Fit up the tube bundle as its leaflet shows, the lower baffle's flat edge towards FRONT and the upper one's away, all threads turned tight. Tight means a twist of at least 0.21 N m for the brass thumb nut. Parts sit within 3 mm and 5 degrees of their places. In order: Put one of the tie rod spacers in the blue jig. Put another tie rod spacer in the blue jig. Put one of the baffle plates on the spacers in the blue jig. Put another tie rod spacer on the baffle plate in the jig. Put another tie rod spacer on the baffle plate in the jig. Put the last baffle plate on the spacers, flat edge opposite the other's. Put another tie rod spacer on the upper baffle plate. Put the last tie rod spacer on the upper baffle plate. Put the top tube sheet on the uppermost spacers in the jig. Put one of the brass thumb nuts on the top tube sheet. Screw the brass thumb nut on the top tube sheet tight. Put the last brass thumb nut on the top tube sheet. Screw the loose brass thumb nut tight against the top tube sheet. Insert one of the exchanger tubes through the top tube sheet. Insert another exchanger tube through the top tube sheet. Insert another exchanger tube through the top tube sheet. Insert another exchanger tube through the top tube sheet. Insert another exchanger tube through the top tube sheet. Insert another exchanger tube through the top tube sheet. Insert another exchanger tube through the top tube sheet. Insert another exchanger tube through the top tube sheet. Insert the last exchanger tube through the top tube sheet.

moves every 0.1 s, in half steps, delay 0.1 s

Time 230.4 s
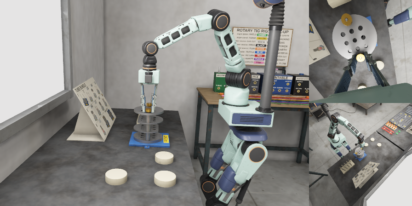C513 R494581560500600500599500513038e572475581

R500502500500394500500
R500500500498396500500
R500500502498396500500
R500500502500396500500
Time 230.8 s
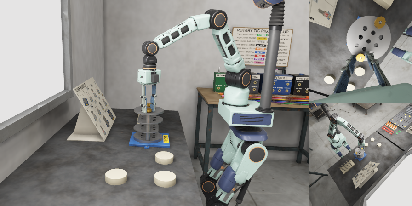C513 R494581560500600500561500580040e570475586

R500500500500394500500
R500500500500394500500
R500500500500394500500
R502500500500394500500
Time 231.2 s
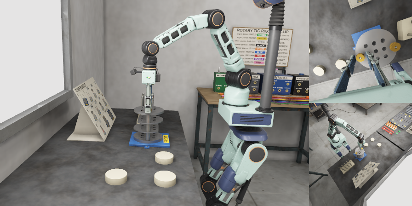C513 R494581560500600500486500599040e568474591

R500500500500394500500
R500500500500396500500
R500500500500396500500
R500500500500394500500
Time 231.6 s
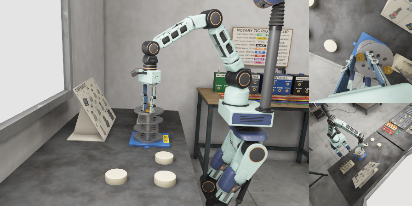C513 R494581560500600501420500560040e566474595

R500500500500394500500
R500500500500394498500
R500500500500394498500
R500500500500394500500
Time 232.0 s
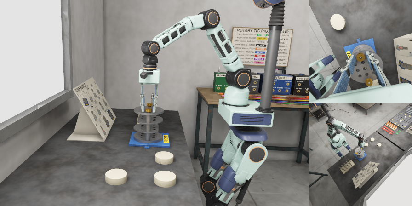C513 R494581560500600500401501485040e564475600

R500500500500394500500
R500500500500396500500
R500502500500396500500
R502502500500394498500
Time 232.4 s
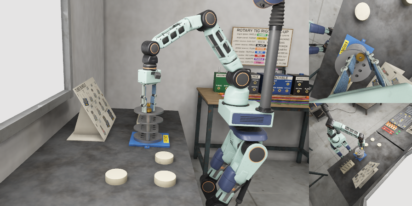C513 R494581560500600500441500419040e562476605

R500500500500394498500
R498500500500394500500
R500500500500402500500
R502500500500438500500
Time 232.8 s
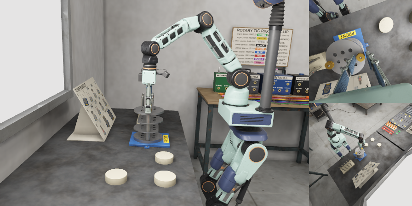C513 R494581560500600501514501401040e559478610

R500500500500478500500
hold
hold
R500500500500544500460e508494485
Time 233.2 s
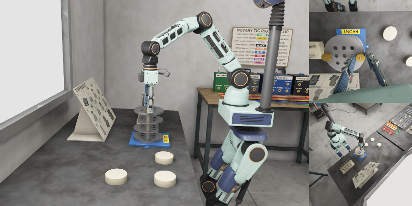C513 R494581560500600501524501403040e558478610

R500500500498588500500
R500498500500606500500
R500500502500606500500
R500500502500606500500
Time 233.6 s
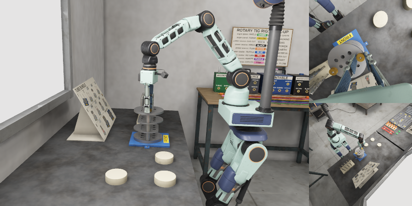C513 R494582560501600500454500411028e561476606

R500500500500606500500
R500500500502606500500
R500500500502606500500
R500498502502606500500
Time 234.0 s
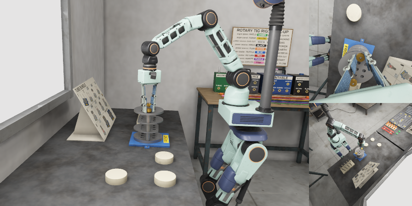C513 R494582560500600500404500470028e564475601

R500498502502604500500
R500498502502606500500
R500498500500606500500
R500498500500606500500
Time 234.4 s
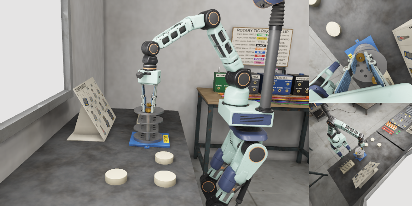C513 R494582560500600500412500547028e566474596

R500498500500606500500
R500498500500606500500
R500498500500606500500
R500498500500606500500
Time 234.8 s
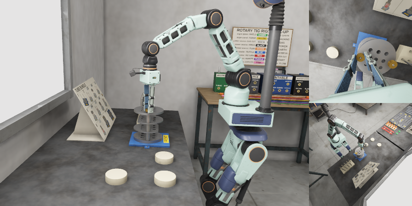C513 R494582560500600500472500596028e568474592

R500498500500606500500
R500498500500604500500e511502473
R500498500500604500500
R500498500500604500500
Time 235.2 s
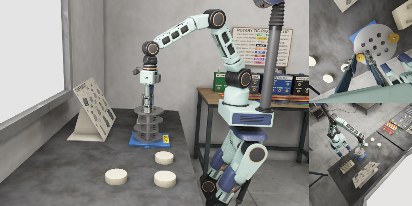C513 R494582560500600500548500588028e570474587

R500498500500606498500
R500498500500606498500
R500498500502606500500
R500500500502606500500
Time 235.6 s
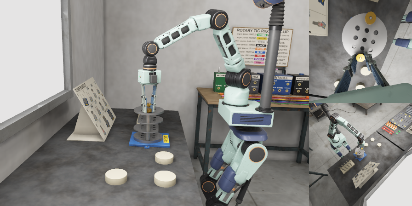C513 R494582560500600500596500527028e572475582

R500500500500606498500
R500500500500606498500
R500500500500604498500
R500500500500606498500
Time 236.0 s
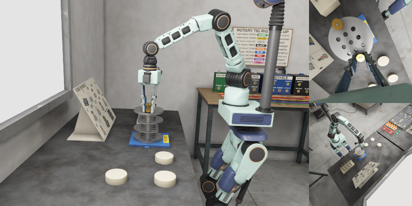C513 R494582560500600500587500451028e574476577

R500500500500598498500
R500500500500562498500
R500500500500524498500
hold
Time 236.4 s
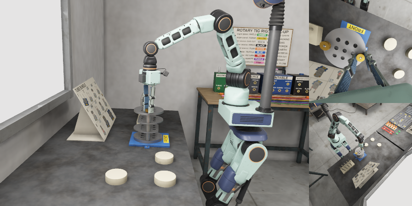C513 R494582560500600500555500416028e575478574

hold
R500500500500458500511
R500500500500414500500
R500500500500398500500
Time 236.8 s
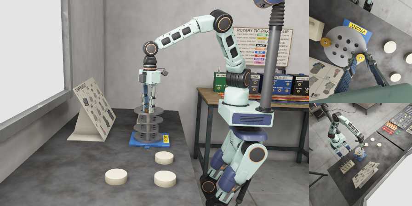C513 R494582560500600501578500437038e574477576

R500498500498398500500
R500500500498400500500
R500500502500400500500
R500500500500400500500
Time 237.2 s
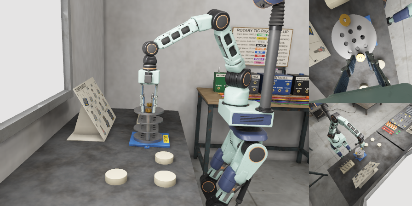C513 R494582560500600500600500508039e572475581

R500500500500400500500
R500500500500398500500
R500500500500400500500
R500500500500398500500
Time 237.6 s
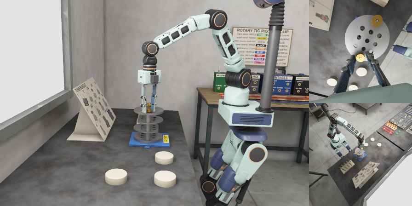C513 R494582560500600501567499574039e570475586

R500500500498398500500
R500498500498400500500
R500498500500400500500
R500500500500398500500
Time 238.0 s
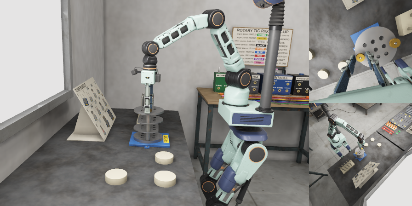C513 R494581560500600500498500600039e568474591

R500502500500406500500e493500511
R500500502500442500500
hold
R500500500500498500500
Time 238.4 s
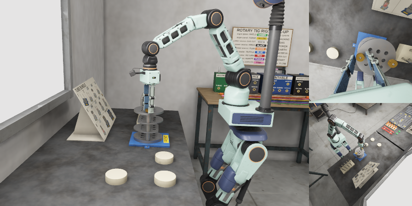C513 R494582560500600500454500589039e568474593

hold
R500500500500508500461
R500500500500544500500
R500500500500582500500
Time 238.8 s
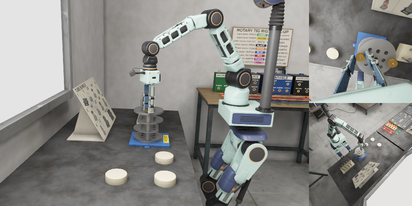C513 R494582560500600500467500594030e568474592

R500500500500600500500
R498500500500604500500
R498500500500604500500
R498500500500604500500
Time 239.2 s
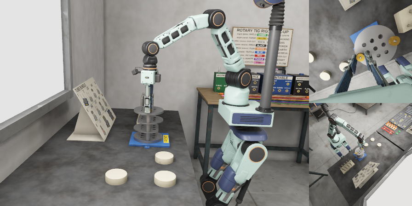C513 R494582560500600500541500591028e570474588

R498500500502604500500
R498500502502604500500
R500500502500604500500
R500500502500604500500
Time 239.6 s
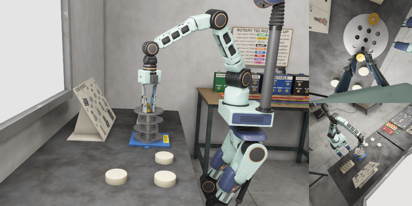C513 R494582560500600500593500536028e572475583

R500500502502604498500
R500500502502604498500
R500500502502602498500
R500500502500604498500
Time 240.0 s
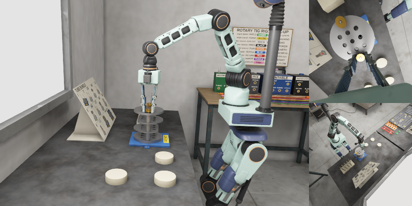C513 R494582560500600500592500461028e573476578

R500500502500604498500e511512469
R500500500502598498500
R498500500502562500500
R498500500
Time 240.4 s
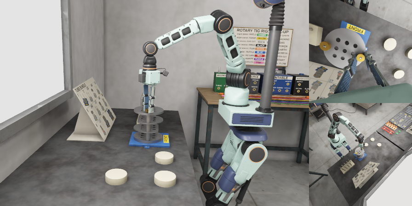C513 R494582560501600500550500413028e575478573

R500500500500496500500
hold
hold
hold
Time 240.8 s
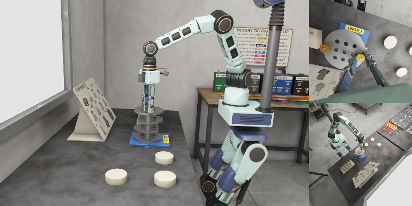C513 R494582560500600500550500414028e575478573

hold
R500500500500462500511
R500500500500426500500
R500500500500414500500
R500500500498414500500
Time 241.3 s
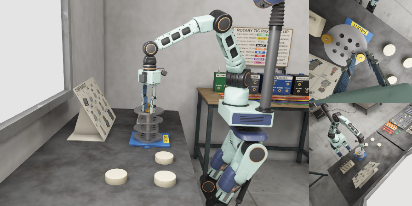C513 R494582560501600501582500443039e574477576

R500500500498414500500
R500500500500412500500
R500500500500414500500
R500500500500420500500
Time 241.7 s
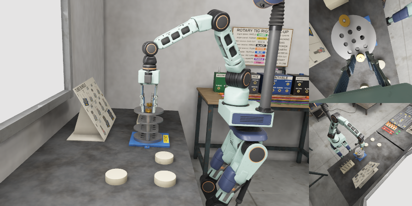C513 R494582560501600501600499504039e572476580

R500498500500450500500
R502498500498482500500
R500500500
hold
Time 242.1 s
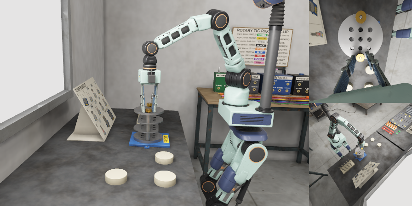C513 R494582560501600500596500526039e572475582

R500502500502500500461
hold
hold
hold
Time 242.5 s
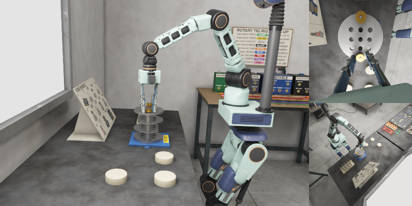C513 R494582560501600501596499526039e572476582

hold
hold
hold
hold
